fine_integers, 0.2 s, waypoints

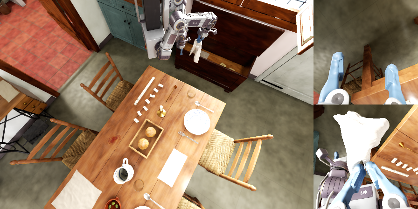R 345 -165 1089, -24 1 -97, -1 -100 0, 1. L 250 -44 875, 0 0 -100, 0 -100 0, 72. Base. Camera -131 -934 1927, 3 34 -94, 98 -21 -5
34456,-16512,108928,-31137,92,3805,148,24960,-4440,87465,-31402,1,9,7200,0,0,0

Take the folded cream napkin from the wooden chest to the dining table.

34592,-16471,108948,-31148,100,3820,0,25098,-4403,87486,-31406,-2,4,7200,-547,-398,-134
